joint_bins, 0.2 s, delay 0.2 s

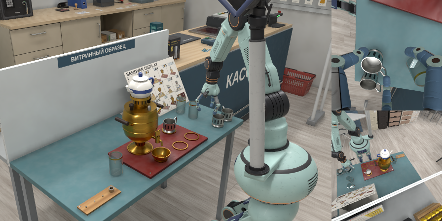R joints 26 19 120 9 33 -18, 352 -180 100, 0 1 -100, 96 -27 0, 81, tips 0 -48 146, 42 24 146, -42 24 146. Torso joints 239. Base. Camera -483 1224 879, 56 -70 -44, -77 -64 3

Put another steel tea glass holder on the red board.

139 132 127 130 127 98 146 128 128 128 128 128 128 128 128 128 128 128 128 128
